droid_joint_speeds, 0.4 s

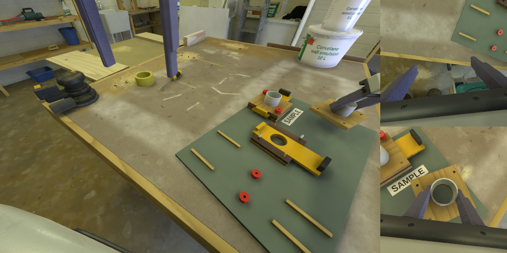R joints 102 36 -108 48 -72 57 -7, 738 -342 983, 51 14 -85, 27 -96 1, 58. L joints 154 37 -122 93 -42 101 -134, 385 215 1190, 0 0 -100, 0 -100 0, 128. Torso joints 327. Base. Camera 148 28 1300, 68 24 -69, 33 -94 0

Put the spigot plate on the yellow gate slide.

[0.43, 0.45, -0.28, 1.37, -0.32, -0.16, 0.78, 0.63, 0.00, 0.00, 0.00, 0.00, 0.00, 0.00, 0.00, 0.00, 0.000, 0.000, 0.000, 0.000]
